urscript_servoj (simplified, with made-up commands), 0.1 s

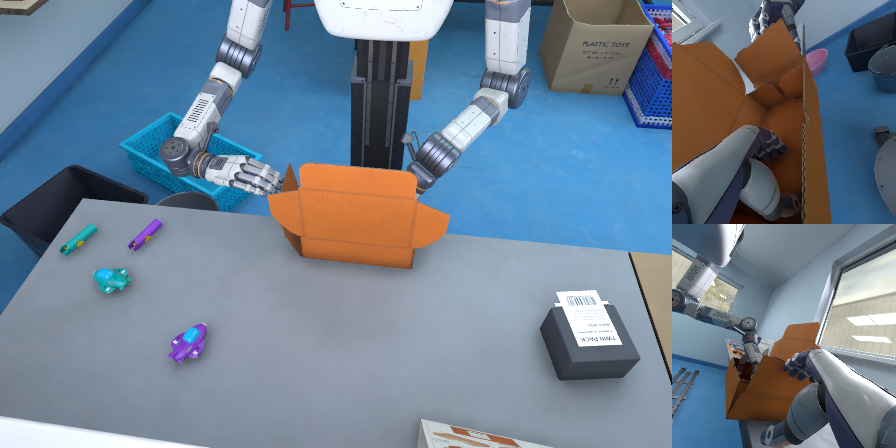R joints -18 22 12 88 114 -87 -89, 319 -216 859, 4 79 -61, 37 55 75, 84, tips 15 -3 124, 21 96 125, 4 96 125, -13 96 121, -28 97 106. L joints -12 14 -27 111 28 -63 -37, 335 43 777, 1 0 -100, -47 88 -1, 60, tips 15 -10 124, 21 -85 125, 4 -85 125, -13 -87 122, -27 -89 109. Torso joints 798. Base. Camera 1093 57 1608, -67 -11 -74, -14 99 -1
right: servoj([-0.3162, 0.3890, 0.2131, 1.5359, 1.9953, -1.5225, -1.5544])
right: rq_move(33)
right: set_thumb([0.015, -0.003, 0.124])
right: set_index([0.021, 0.096, 0.125])
right: set_middle([0.004, 0.096, 0.125])
right: set_ring([-0.013, 0.096, 0.121])
right: set_little([-0.028, 0.097, 0.106])
left: servoj([-0.2095, 0.2440, -0.4628, 1.9346, 0.4926, -1.0923, -0.6506])
left: rq_move(96)
left: set_thumb([0.015, -0.010, 0.124])
left: set_index([0.021, -0.085, 0.125])
left: set_middle([0.004, -0.085, 0.125])
left: set_ring([-0.013, -0.087, 0.122])
left: set_little([-0.027, -0.089, 0.109])
set_torso([0.798])
set_base([0.000, 0.000, 0.0000])

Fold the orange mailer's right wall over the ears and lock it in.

right: servoj([-0.2024, 0.3948, 0.1276, 1.5122, 1.9490, -1.5993, -1.6689])
right: rq_move(32)
right: set_index([0.022, 0.097, 0.125])
right: set_middle([0.004, 0.095, 0.125])
right: set_ring([-0.012, 0.095, 0.121])
right: set_little([-0.028, 0.096, 0.107])
left: servoj([-0.2108, 0.2472, -0.4620, 1.9155, 0.4999, -1.0805, -0.6604])
left: rq_move(88)
left: set_thumb([0.015, -0.008, 0.124])
left: set_middle([0.004, -0.086, 0.125])
left: set_ring([-0.013, -0.086, 0.122])
